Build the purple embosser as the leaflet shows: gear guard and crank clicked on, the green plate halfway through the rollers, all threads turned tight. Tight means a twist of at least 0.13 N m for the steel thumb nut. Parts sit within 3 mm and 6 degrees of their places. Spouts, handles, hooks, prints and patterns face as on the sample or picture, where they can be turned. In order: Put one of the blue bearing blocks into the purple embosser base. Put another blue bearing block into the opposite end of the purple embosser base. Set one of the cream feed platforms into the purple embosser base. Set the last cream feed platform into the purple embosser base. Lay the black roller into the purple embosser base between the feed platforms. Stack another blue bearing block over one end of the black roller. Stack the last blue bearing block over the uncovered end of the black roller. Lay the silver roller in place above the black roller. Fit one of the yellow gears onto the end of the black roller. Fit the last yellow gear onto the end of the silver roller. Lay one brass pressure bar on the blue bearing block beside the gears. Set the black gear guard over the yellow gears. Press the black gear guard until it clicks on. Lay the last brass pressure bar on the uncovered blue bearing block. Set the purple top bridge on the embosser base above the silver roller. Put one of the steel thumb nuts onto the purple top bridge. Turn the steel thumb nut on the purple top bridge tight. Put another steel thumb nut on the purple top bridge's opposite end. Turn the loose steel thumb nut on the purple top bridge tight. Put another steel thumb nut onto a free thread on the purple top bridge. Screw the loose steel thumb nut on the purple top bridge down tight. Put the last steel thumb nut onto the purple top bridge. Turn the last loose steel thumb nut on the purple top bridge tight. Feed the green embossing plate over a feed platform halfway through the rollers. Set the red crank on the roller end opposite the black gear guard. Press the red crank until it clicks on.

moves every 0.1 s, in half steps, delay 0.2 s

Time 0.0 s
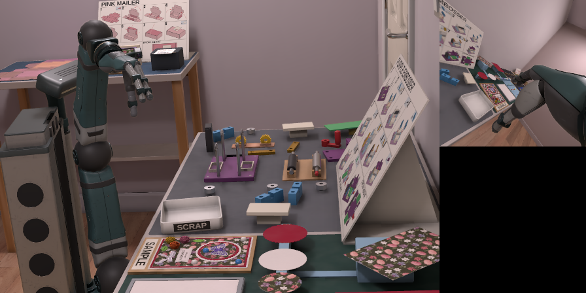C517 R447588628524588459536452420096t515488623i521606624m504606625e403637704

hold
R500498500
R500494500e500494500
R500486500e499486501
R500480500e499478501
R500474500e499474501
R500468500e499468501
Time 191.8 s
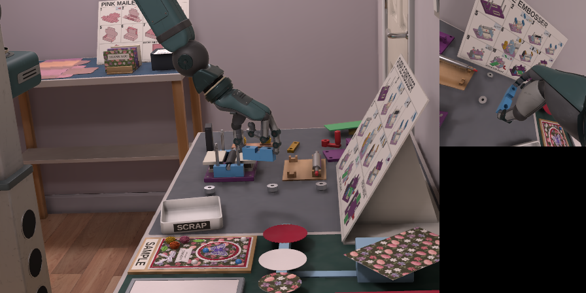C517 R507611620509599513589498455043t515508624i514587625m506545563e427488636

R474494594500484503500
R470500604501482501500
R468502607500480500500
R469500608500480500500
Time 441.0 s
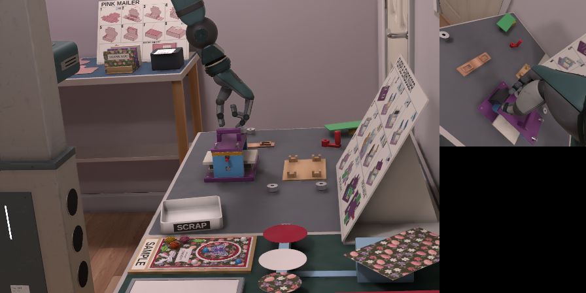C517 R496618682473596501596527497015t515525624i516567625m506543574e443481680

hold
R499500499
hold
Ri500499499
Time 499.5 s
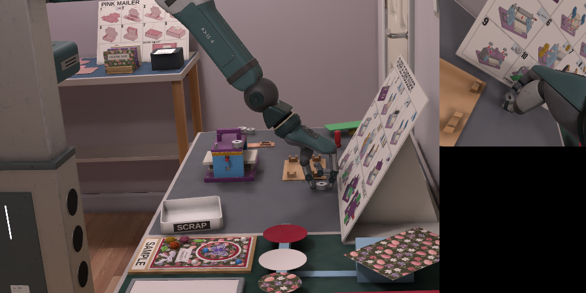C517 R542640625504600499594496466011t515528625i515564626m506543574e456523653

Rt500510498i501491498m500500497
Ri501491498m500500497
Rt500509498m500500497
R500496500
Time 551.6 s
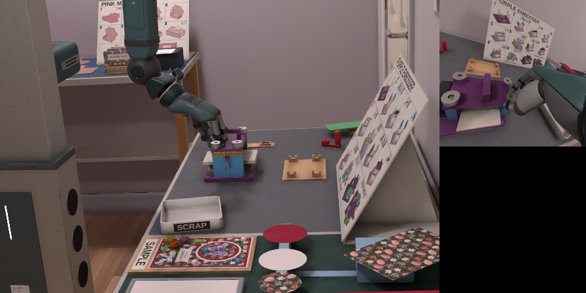C517 R485620653528594520576491435008t513531624i517562625m506545562e443486659

hold
R498500496
hold
R500500500500500500500
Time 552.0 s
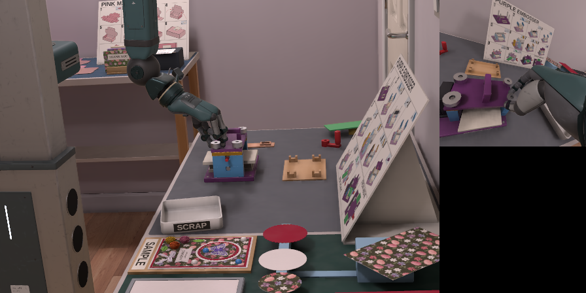C517 R485620653527594520576491436007t512531624i516562625m506545562e443486660

hold
Rt512526490
hold
R500500500500500500500
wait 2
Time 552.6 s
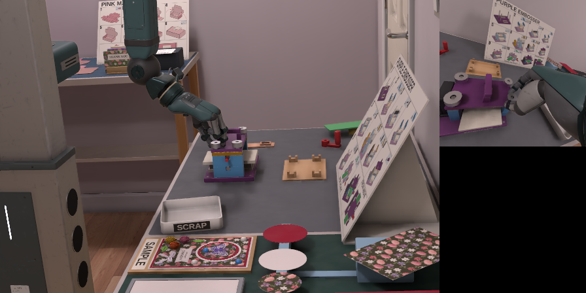C517 R485620654526594520577492437007t512532623i516563625m506545562e443486660

hold
Rt514526490
Rt508515496i501486495
Rt501501500i500499500
Rt500498500i500502500
Rt500496500i501504500
Rt500493500i500505500m500499502
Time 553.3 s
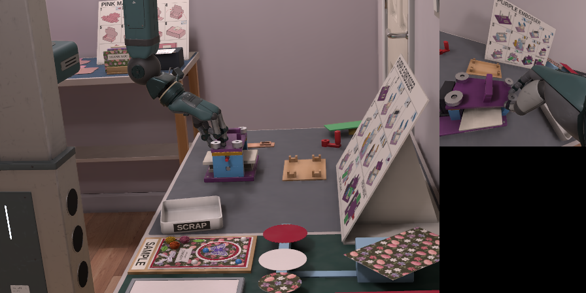C517 R485620654526594520577492437008t512531624i516564625m506545562e443486660

Rt502493500i500506500m500499506
Rt503496500i499502500m500500507
Rm500500506
R497500494497498503500t501500501i499499500m500500506
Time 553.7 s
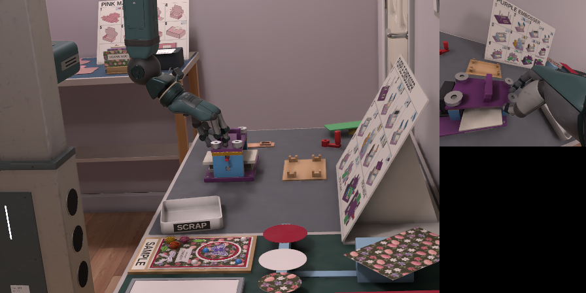C517 R485620654527594520577492437017t513524624i516570625m506544566e443486660

R495500487487490507500m500500502
R497500489476474513500m500500502
R501498499462454519500t501501500m500500502
R504498507452440521500
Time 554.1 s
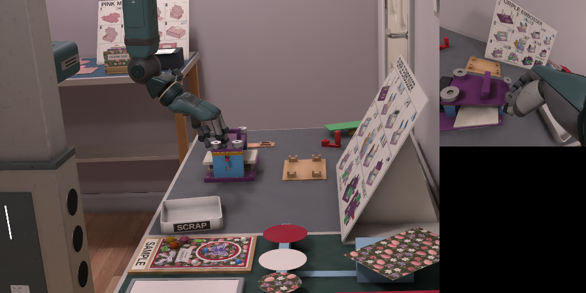C517 R484620652522596515581491442018t514524625i515569625m506544572e443485659

R505500510450436518500
R503500508452440513500m500500501
R500500508459452505500
R499500507472466501500t500505500i500495500
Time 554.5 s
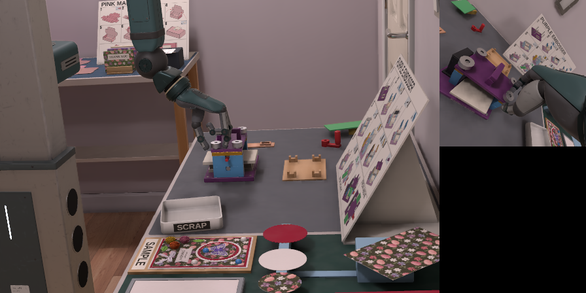C517 R484620652507598483599491490017t515525624i515569625m506543574e442483663

R500500506483480500500
R500500503492490500500t500505500i500495500
Rt500505500i500494500
R500500500503504500500t500504499i500495499
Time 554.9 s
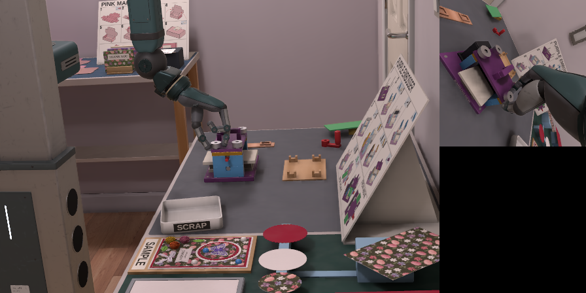C517 R485620652511595470599492509011t515528625i515566626m506543574e443484664

R500500500510510501500t501513496i502486495m500500498
R500500497517518500500t502521492i504478491m500500497
R501500496523526499500t503524491i504476490
R500498494527532498500t504526490i505474489m500500497
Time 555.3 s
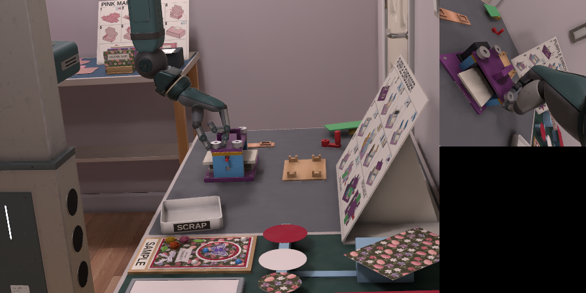C517 R485620652509596475600491502008t514530624i515564625m507544573e442483663

R497498494530536495500t506526490m500500497
R497498494531540494500m500500497
R496500493531540491500t508526490m500500497
R496500493529538489500
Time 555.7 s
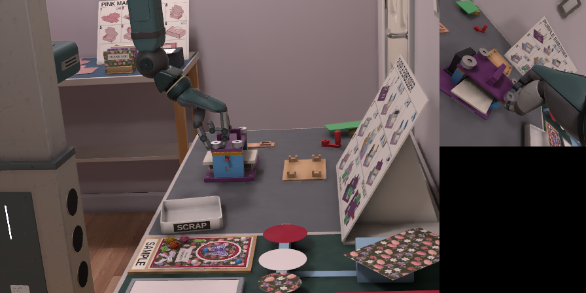C517 R485620652508600495596491474007t511531624i515563625m507544569e441483662

R494500492527536489500t510526490m500500497
R496500496522530488500
R497500497517524488500t510524491m500500497
R499500499513516493500
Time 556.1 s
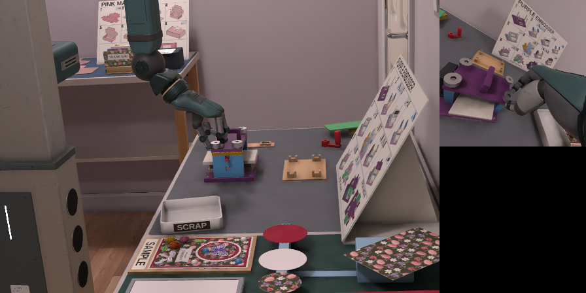C517 R484620651517598511585491449005t510532623i516563625m507544566e442484660

hold
R500500500501502499500t512524491m500501498
hold
hold
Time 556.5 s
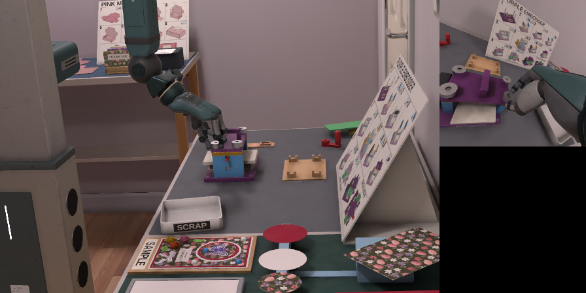C517 R484620651521597515581492442005t510533623i516562625m507544564e442485659

Rt514524490i504476490
hold
hold
Ri501474489
hold
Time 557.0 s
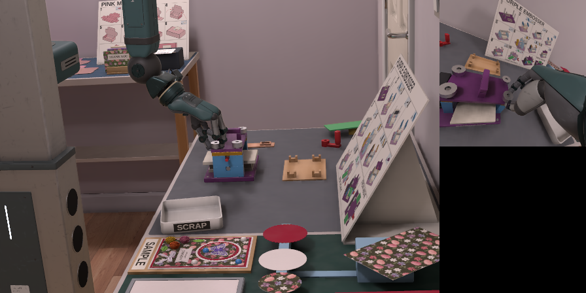C517 R484620651521597515581492442005t511533623i520563625m507545563e442485659

hold
Rt513524490i505477490
Rt512522491i504478491
Rt505511497i501489497
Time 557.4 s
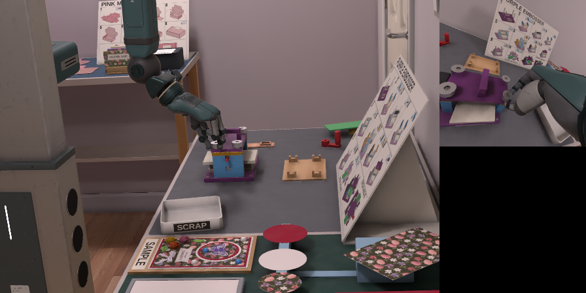C517 R484620651521597515581492442005t513533623i515561625m507545562e442485659

Rt499500500i497498499
Rt499498500i500502500
Rt501496500i500504500
Rt503492500i500507500m500499503
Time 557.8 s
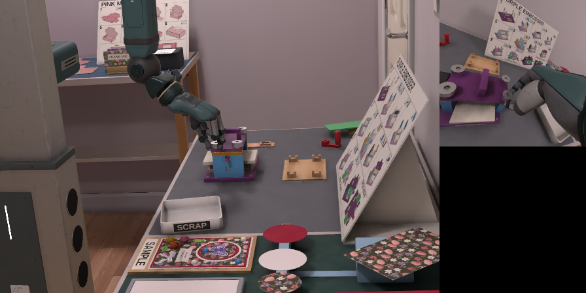C517 R484620651521597515581492442007t511532623i515563625m507545562e442485659

Rt504491501i500508500m500499506
Rt504492501i500505500
Rt502497501i500501500m500500506
Rm499500506
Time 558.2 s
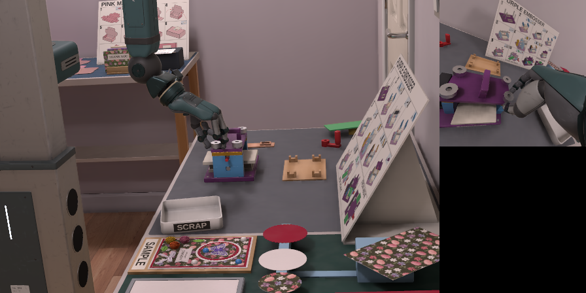C517 R484620652521596515581491442019t514523624i515571625m507544566e442485659

Rm499500505
Rm500500502
Rm500500502
Rt500501500
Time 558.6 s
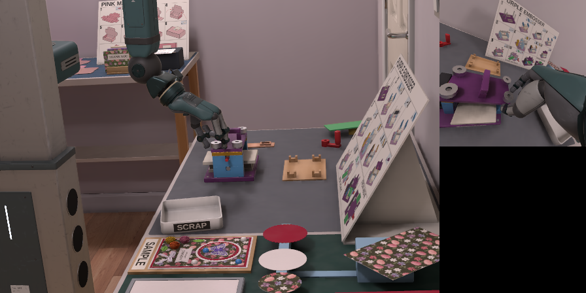C517 R484620651521596515581491442020t516522624i515571625m506543573e442485659

Rt500504500i500498500m500500501
Rt500512498i501490498m500500498
Rt500505499i501496499m500501500
Rt500512497i501488497m500500498
R501498501494492503500t499496501i499504502m500500502
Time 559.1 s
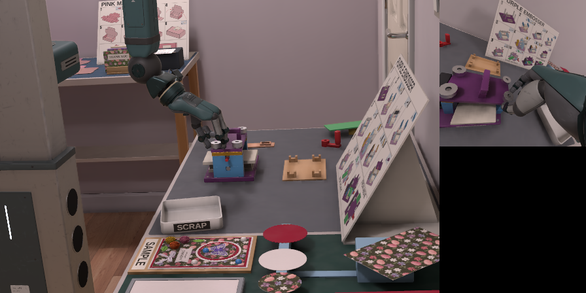C517 R484620651521596515581491442012t516528624i516566624m506543573e442485659

R503498506486480509500t500495501i499505502
R504496507473466513500t499494501i499506501
R503498508462450517500i500502500
R503500508452440515500t500499500
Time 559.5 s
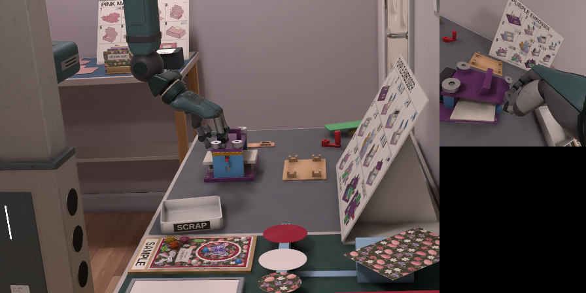C517 R484620652514599507589491455016t515524624i515569626m506543574e441483661

R503500511448436511500t500501500
R500500511451442506500
R499500507459454500500t500502500i499499500
R497502506472470498500t500505500i500495500
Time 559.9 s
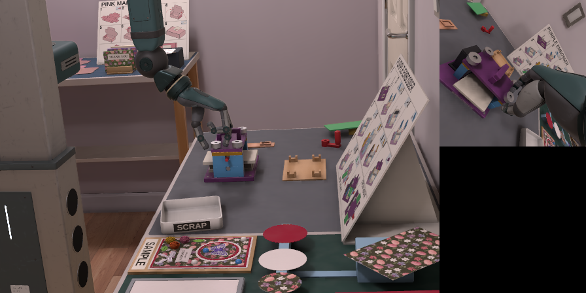C517 R485620653509596475600491502017t515524624i515570625m506543575e442483664

R499502504484482499500t500505500
R500500503492492500500t500505500i500494500
R500500500t500505500i500495500
R499500499506506500500t500501500i500498500
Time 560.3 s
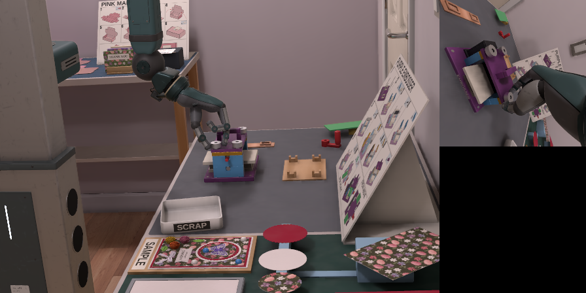C517 R485620653515592463598492519012t515528625i515566626m506543575e443484665

R500500497516516501500t501512496i502488496m500500498
R501500496526526502500t502521492i504478491m500500497
R503498494531534502500t503528489i505472488m500500497
R500498494535540498500t504527490m500500497
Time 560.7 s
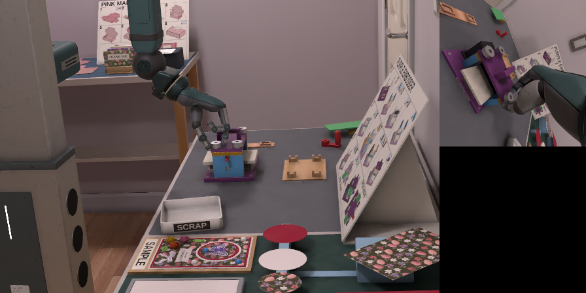C517 R485620653512594469599491511009t515530624i515564626m506543574e443484664

R500498494538546495500t504523492i504477491m500500497
R498498490541550492500t505520494i504480493m500500497
R495498490539550488500t507523492i503478491m500500497
R496500493536546485500t509525491i502476490m500500497
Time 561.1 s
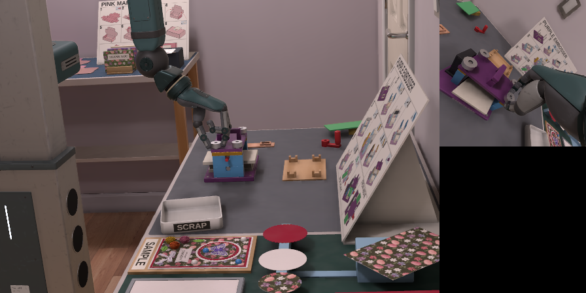C517 R485620653508599493597491477007t511531624i517563625m506544570e441483663

R494502494532542484500t510527490i503474489m500500497
R493502493526536484500t512527490m500500497
R494502494522528485500t514526490m500500497
R496500496514518491500
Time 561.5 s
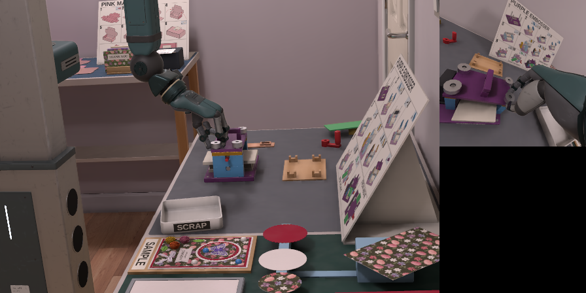C517 R485620652522596516581491442006t508532623i517563625m506544566e442485660

R499500499506508494500
Rt515524491m500501499
R500500500500500500500
hold
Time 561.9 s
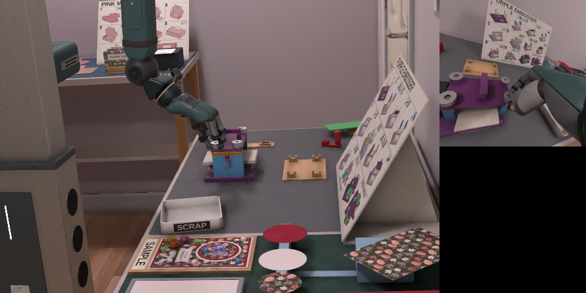C517 R484620652528594520575491434005t509533623i516563625m507544563e443486659

hold
Rt516525490
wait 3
Rt510514496i501485495
Rt501501500i500498500
Rt500498500i500502500
Rt501496500i501504500
Rt503491500i501507499m500499502
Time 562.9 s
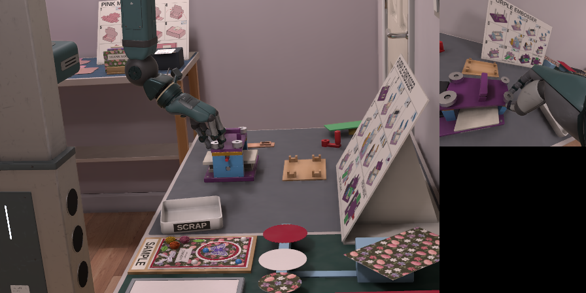C517 R484620652528594520575492434006t509533623i516564625m507545563e443486659

Rt506490501i500507500m500499506
Ri499504500
Rt504497501m500500506
Ri499499500m500500506
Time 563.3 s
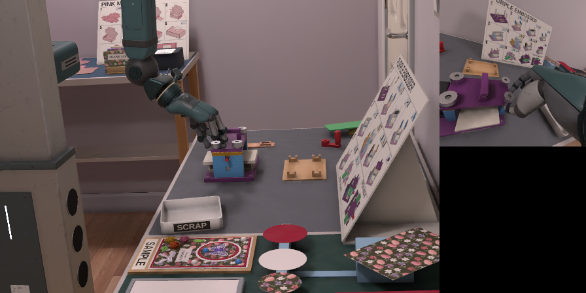C517 R484620652528594520575492435019t512523623i517572625m507543567e443486659

hold
hold
R500488500
R500476500
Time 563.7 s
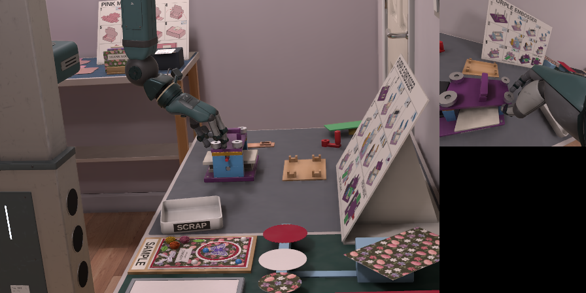C517 R484620652528594520575492435020t515522624i515572625m507543573e443486659

R499460501
R499450501t501494500i500506500
R500456500t501484500i500516500
R500472500t500485500
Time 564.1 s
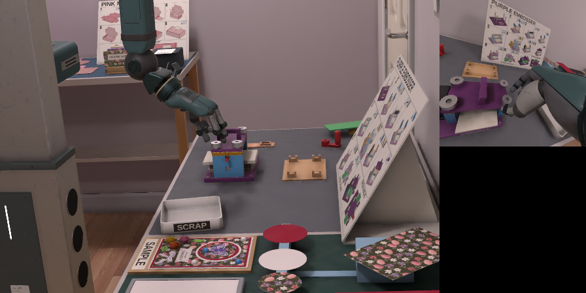C517 R484614652528594520575492435020t515522624i515571625m507543574e437479661

R500486500
hold
hold
hold
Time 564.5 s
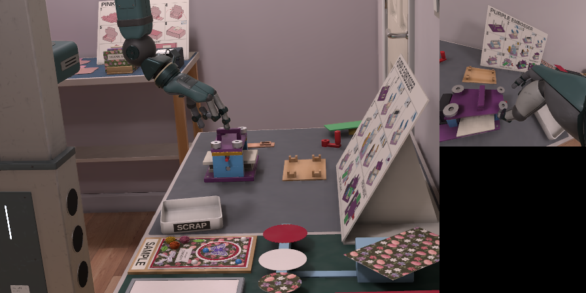C517 R484608652528594520575492435042t515507624i515586625m507543574e434475662

hold
B506500502
B517500505
B529500509
B540500513
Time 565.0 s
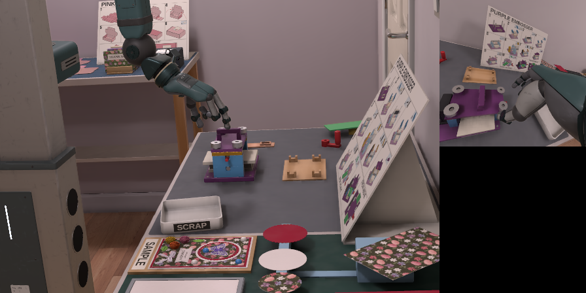C517 R484608652528594520575492435044t515506624i515587625m507543574e434475662

R501500501 B549501516
B557501518
B562501518
B565501519
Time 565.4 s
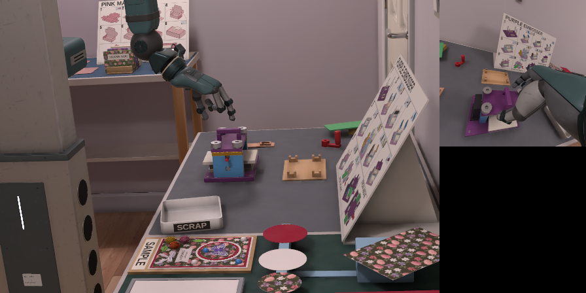C517 R488608672527594521578492437044t515506624i515587625m507543574e438475681

B565501520
B564501519
B560501518
B553501516
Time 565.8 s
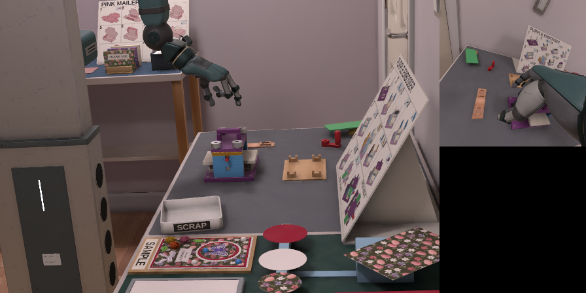C517 R492608711526594522581492443044t515506624i515587625m507543574e442475719

B544501513
B534501510
B524500506
B512500502
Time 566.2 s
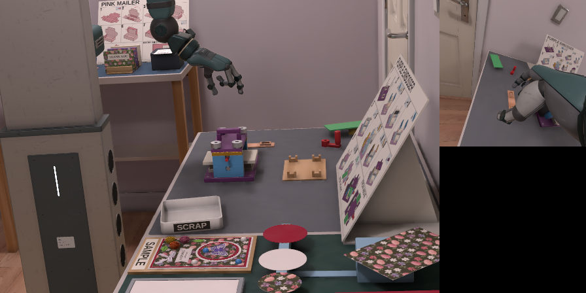C517 R494608738524594523584491446044t515506624i515587625m507543574e443475742

B506500498
B512500490
B524500480
B537499471
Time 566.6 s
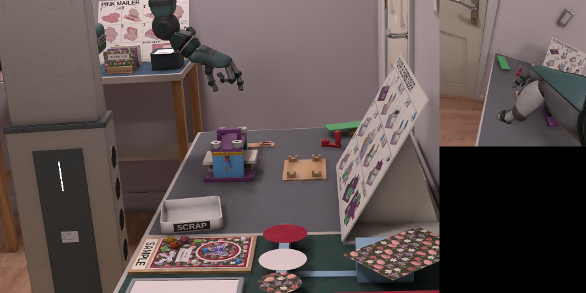C517 R494608743524594524584492447044t515506624i515587625m507543574e444475746

B547499463
B554498457
B560498453
R500500500 B564497450
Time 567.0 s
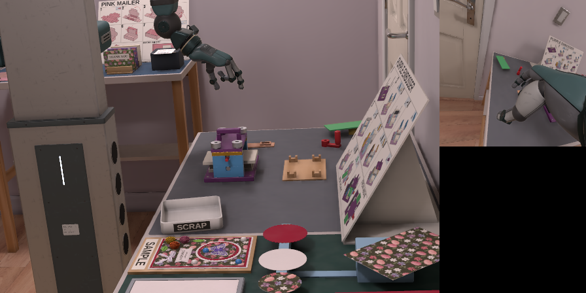C517 R496608750527594521579492439044t515506624i515587625m507543574e446475759

R500500500 B565497449
B564497450
B561497454
B556498458
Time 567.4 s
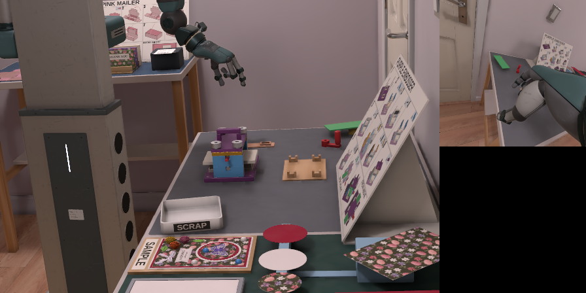C517 R498608759529594517570491429044t515506624i515587625m507543574e449475772

B548498464
B539499470
B527499479
R499500499 B516500488
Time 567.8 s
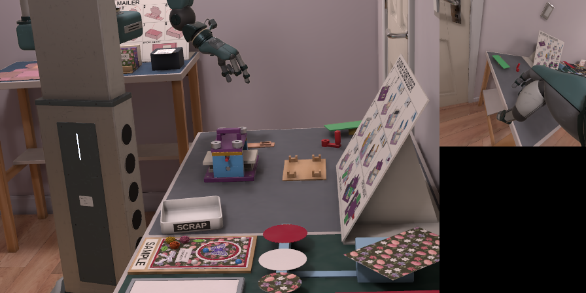C517 R502608768531594513560491421044t515506624i515587625m507543574e456475788

R500500500
hold
hold
hold
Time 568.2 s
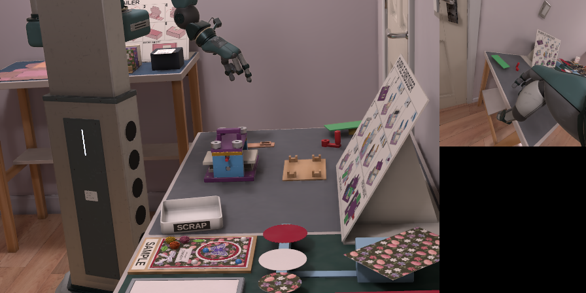C517 R504608771532594512557491418044t515506624i515587625m507543574e458475793

hold
R513502493501502499500
R526506481503504497500
R547512470504506493500
